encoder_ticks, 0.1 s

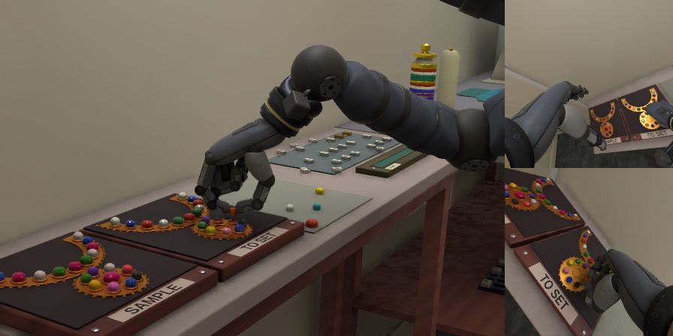R joints 49 29 -47 102 33 -84 39, 591 -120 34, 0 0 -100, 98 17 0, 2, tips 18 34 106, 18 57 108, 7 45 62, -10 42 56, -22 42 51. L joints 108 11 -70 71 67 -99 55, 611 11 365, 0 0 -100, -100 0 0, 96, tips 15 12 123, 21 -106 124, 4 -106 125, -13 -107 122, -28 -104 102. Torso joints 665. Camera 264 829 360, 29 -92 -25, -95 -31 4
2601,2380,1511,3213,2419,1090,2489,2,18,34,106,18,57,108,7,45,62,-10,42,56,-22,42,51,3282,2169,1256,2854,2811,920,2676,96,15,12,123,21,-106,124,4,-106,125,-13,-107,122,-28,-104,102,665

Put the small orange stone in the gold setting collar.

2590,2382,1508,3209,2412,1103,2488,0,19,44,102,20,48,103,7,45,62,-10,43,56,-21,42,51,3282,2169,1256,2854,2811,920,2676,96,15,12,123,21,-106,124,4,-106,125,-13,-107,122,-28,-104,102,665
